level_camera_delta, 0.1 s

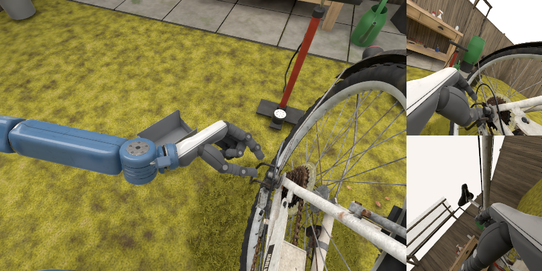R -12 199 -161, -11 -28 95, 96 -28 3, 136, tips 21 -16 175, 30 149 177, 6 149 178, -18 150 173, -40 147 146. L 116 520 278, 86 40 -32, -43 21 -88, 11, tips 21 -44 177, 22 -89 178, 9 -62 106, -14 -57 94, -30 -55 85. Camera 976, -2 82 57, 100 2 0

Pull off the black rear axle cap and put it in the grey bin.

R500500500t500500500i500500500m500500500r500500500 L502504494500500500500t500500500i499500500m499500500r500500500l501500500
